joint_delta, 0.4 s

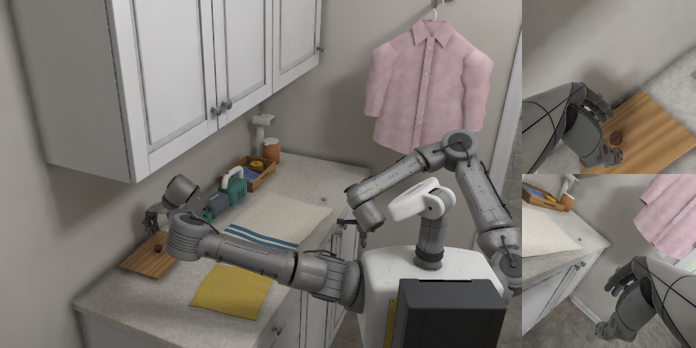R joints 123 22 -86 114 -105 98 -50, 451 81 121, 24 -6 -97, 94 -23 25, 54, tips 13 16 134, 25 86 135, 6 86 135, -11 86 131. L joints 56 109 -70 97 70 -63 78, 506 772 97, -1 -1 -100, -46 -89 1, 53, tips 13 -16 134, 25 -86 136, 7 -86 135, -11 -87 132. Torso joints 632. Base. Camera -956 382 1061, 89 3 -45, 3 -100 -1

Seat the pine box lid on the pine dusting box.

R500500500501500500500499t500500500i500500500m500500500r500500500 L462501476485485567509501t500501500i500500500m500501500r500500500 B500500500
